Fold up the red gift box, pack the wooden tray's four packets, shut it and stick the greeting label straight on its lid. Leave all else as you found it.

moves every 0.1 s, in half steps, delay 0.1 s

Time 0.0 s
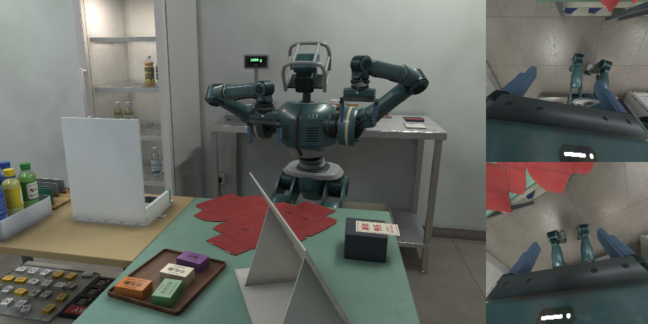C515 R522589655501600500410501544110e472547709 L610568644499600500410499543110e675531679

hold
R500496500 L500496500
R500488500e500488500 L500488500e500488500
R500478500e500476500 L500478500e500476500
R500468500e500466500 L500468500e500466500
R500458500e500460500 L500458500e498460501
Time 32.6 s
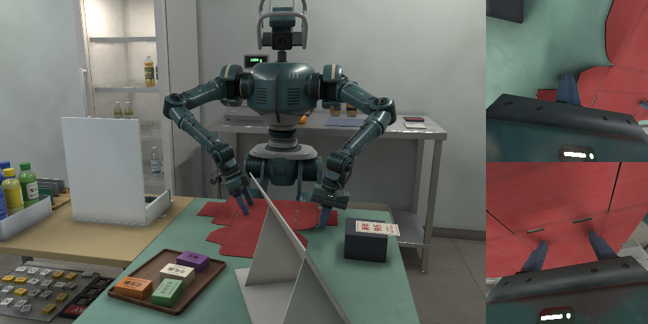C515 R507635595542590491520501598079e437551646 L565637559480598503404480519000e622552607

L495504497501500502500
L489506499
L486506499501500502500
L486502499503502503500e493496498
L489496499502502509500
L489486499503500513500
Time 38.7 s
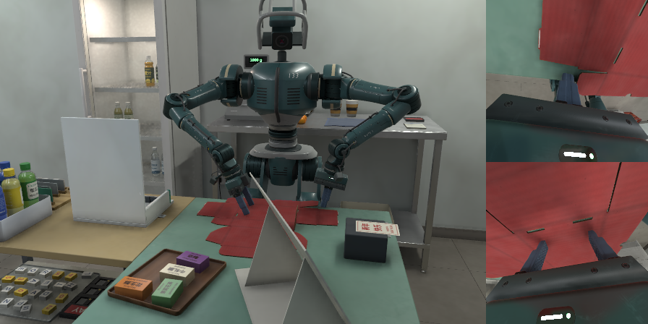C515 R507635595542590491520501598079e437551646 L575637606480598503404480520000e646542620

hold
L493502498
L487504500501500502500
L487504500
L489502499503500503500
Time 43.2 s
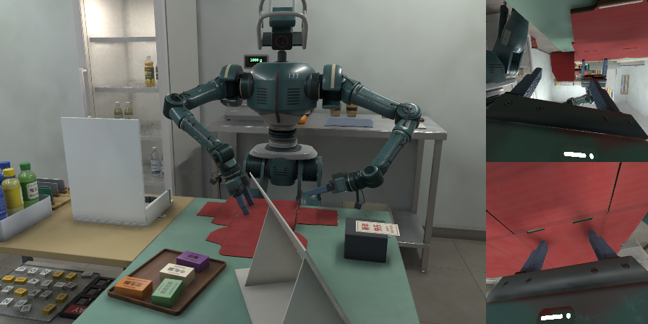C515 R507635595542590491520501598079e437551646 L564623606411533532460479411096e653562632

L492502497534476521500e499558543
L495504497526482515500e497548539
L497504497513490510500
hold
L499502496
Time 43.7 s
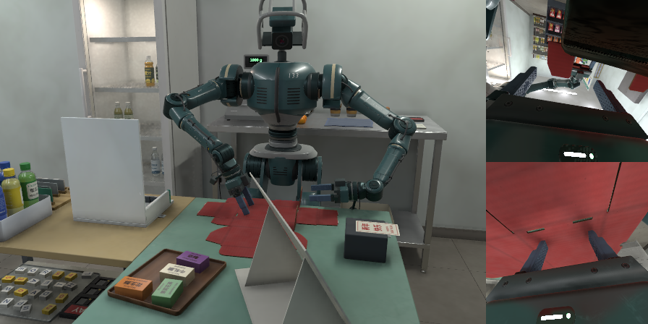C515 R507635595542590491520501598079e437551646 L562623606402509520480499402110e653574642

hold
L497502497
L484504500e494512502
L467508502e487524506
L448512507e478536505
L436512508e470544508
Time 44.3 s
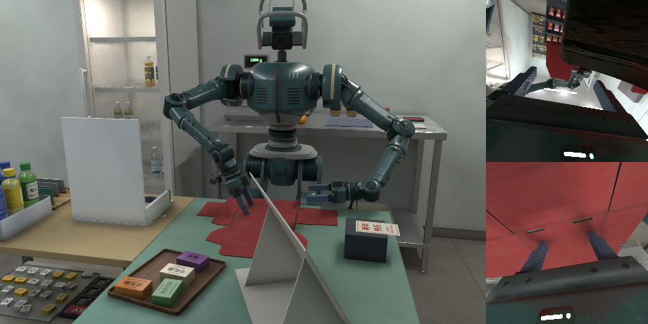C515 R507635595542590491520501598079e437551646 L559624607402509520480499402110e652577643

L442508494e467540502
L461500476e469530495
L477486464e477518491
R500534503 L488476458e481510490
L491476450497498500500e481508487
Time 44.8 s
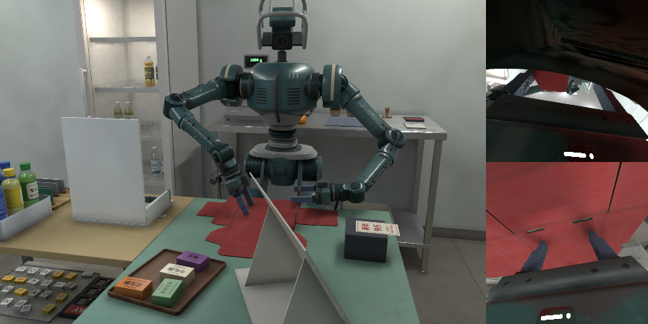C515 R507635595542590490521501598079e437551646 L546623605403509521479499402110e644586643

L490478445493498501500e479506481
L489486441488498502500
L491494440484498503500
L491506440479498503500
L490518442476496502500
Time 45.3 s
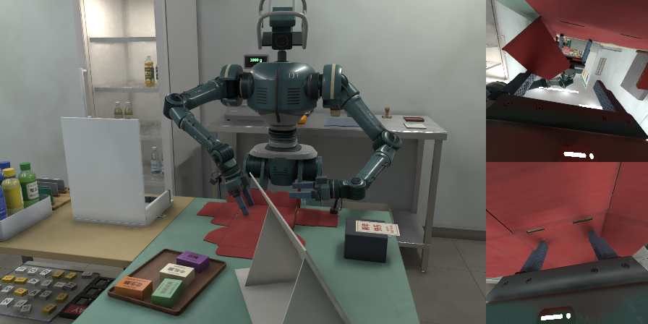C515 R507635595542590490522501598079e437551646 L543616592402508521479493402110e638587638

L492526454480496501500
L495528470486496499500
L500516487495498497500
L502502499506500495500
L496490480517494496500
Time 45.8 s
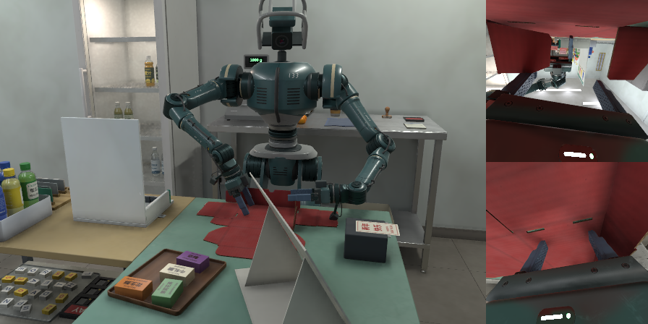C515 R507635595542590490522501598079e437551646 L541617582402508517482483403109e631589633

L486484449524486498500
L477500427524482498500e459504477
L475522421523482496500
L484542451521488497500
L497552490520496499500
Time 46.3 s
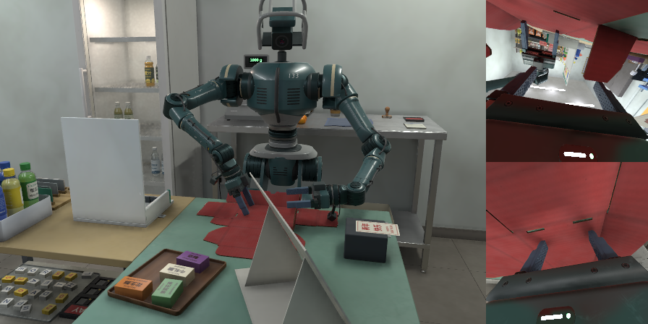C515 R507635595542590490522501598079e437551646 L537617570401509508493504400110e624588628

L506526519514504498500
L511492535507508499500
L514486551506512498500
L517488557507516496500
L517494559510516497500
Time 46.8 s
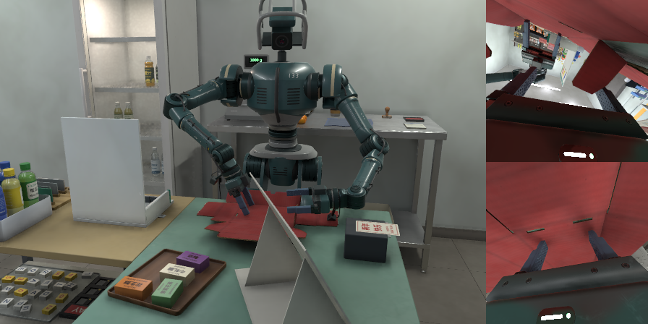C515 R507635595542590490520501598079e437551646 L539618573401508511490513401110e625589630

L518500561514514498500
L518508561519512497500
L517518559519508494500
L511528553e532498525
L509536545504502499500
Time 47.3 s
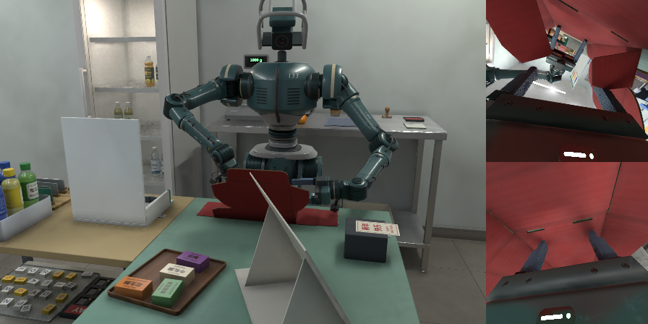C515 R507635595542590490520501598079e437551646 L543615588403508522481521404110e635588635

L506536529493502501500
L505532515487500500500
L501524502493500498500
L498518494503502497489
L497516487510502497500
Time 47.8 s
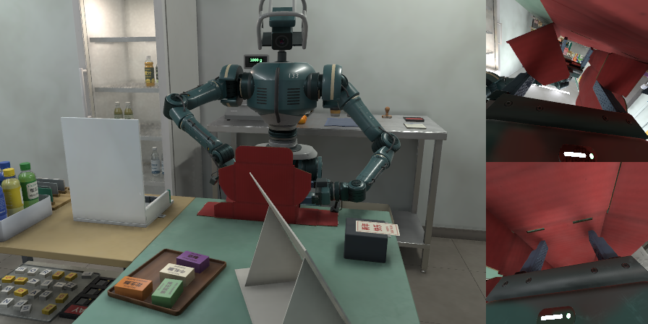C515 R507635595542590490520501598079e437551646 L544619595403508521480511403109e638589640

L495516485510500497477
L494518484
L495520485500500497481
L497522484495500497500
L498524486489500499483
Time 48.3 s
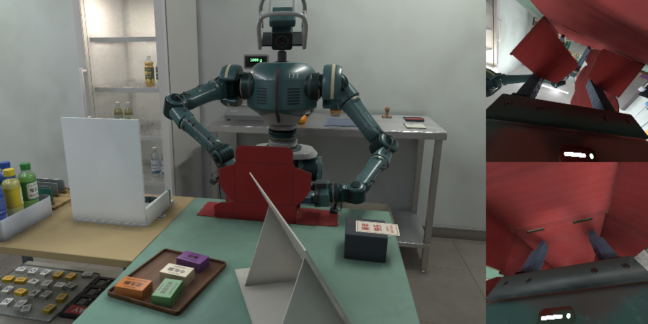C515 R507635595542590490520501598079e437551646 L543619591403508522480515403075e635589637

L497526487483500501500
L495526491479500503486
L495528497483500501500
L493526501489500499495
hold
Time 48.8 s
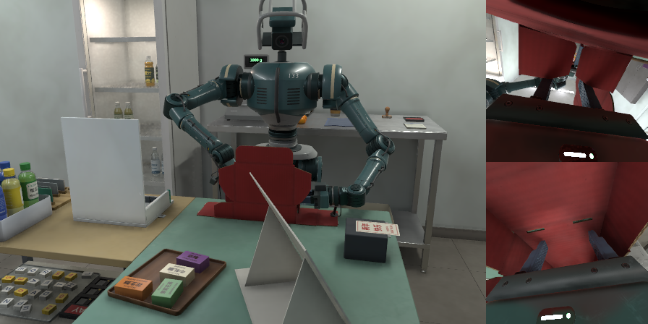C515 R507635595542590490520501598079e437551646 L542621588402507521479501402047e631591636

hold
hold
R488522508502500496500
R471510509502500490500
R449492512501500486500e455504543
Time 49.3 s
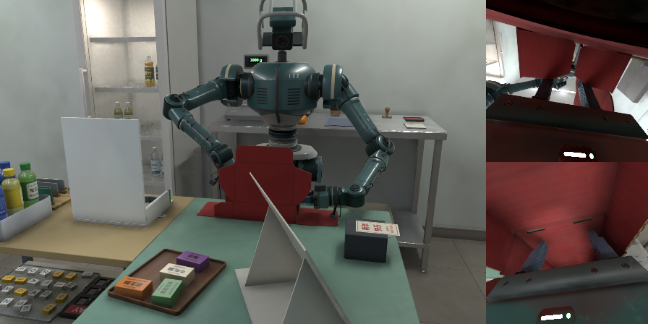C515 R506635595545589490520501598080e436552647 L542621588402508521479499402044e631591636

R433474510499502480505e443500559
R430468507494504471500e440510575
R423480511493508464513
R417492513493512461500
R416500516490514461512
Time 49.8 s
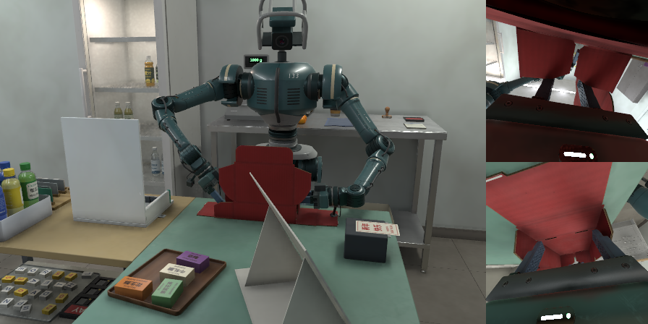C515 R484629599567572482526500597093e419558670 L542621588402508521479499402043e632591636

R434504527491520471500
R459504538495524485509
R491502536501530502500
R516504528508534512500
R529502504510532515500
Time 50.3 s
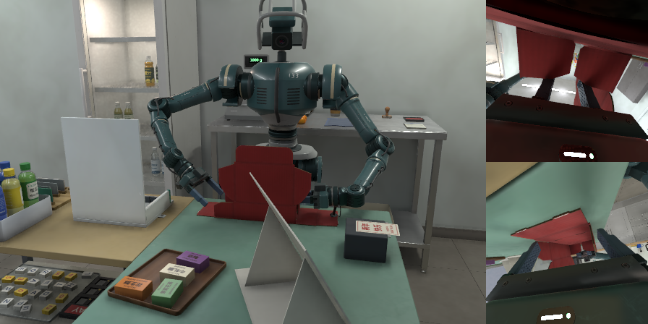C515 R475629608568564464546500589110e413559686 L542621588402508521479499402043e632591636

R527502477509530513500e502452451
R515502453505522509500
R502502441504514505500
R499502435504512502500
R505502435500510500500
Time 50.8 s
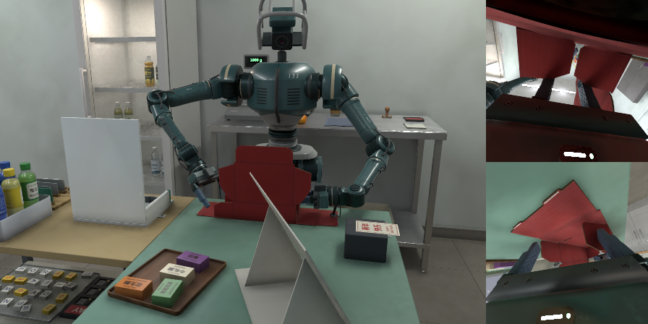C515 R480629598555571455564500577110e415550676 L541621588402508521479499402043e631591636

R514504454496492495500
R516504476495472491500
R518502487494464487488
R520502499493468485500
R522502510490472485476
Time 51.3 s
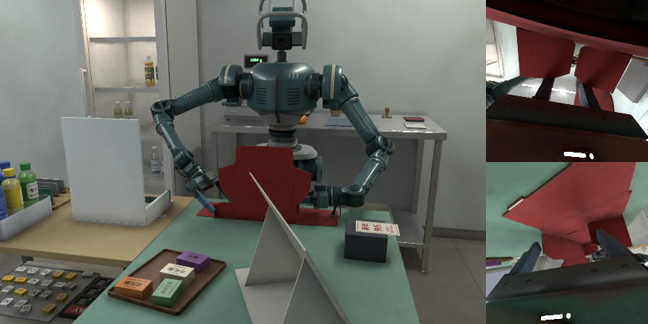C515 R484629590567565463549499587103e420560671 L541621588402508520479499402043e631591636

R517502517492482488500
R513502518496492493478
R513502518499492496500
R513502515500486497478
R518502511500478497500
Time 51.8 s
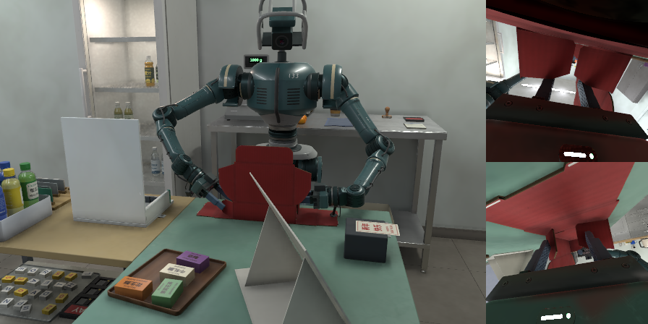C515 R488629595576558471536500593064e421566674 L541621588402508521479499402043e631591636

R524502506500474497483
R537502497499480496500
R550502491498490491507
R552504490499496493500
R551502488500500497524
